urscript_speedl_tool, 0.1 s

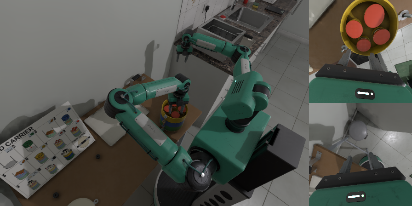R 281 854 1124, -1 100 0, 100 1 4, 55. L 195 840 621, 2 98 -18, 99 1 11, 60. Base. Camera 1034, 6 78 63, 100 -8 0

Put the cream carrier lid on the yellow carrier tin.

speedl(in_tool([-0.003, -0.003, -0.002, 0.00, 0.00, 0.00]), a=5) # right
rq_move(129) # right
speedl(in_tool([-0.128, -0.197, 0.009, -0.18, 0.07, -1.24]), a=5) # left
rq_move(116) # left
set_base([0.000, 0.000, 0.00])
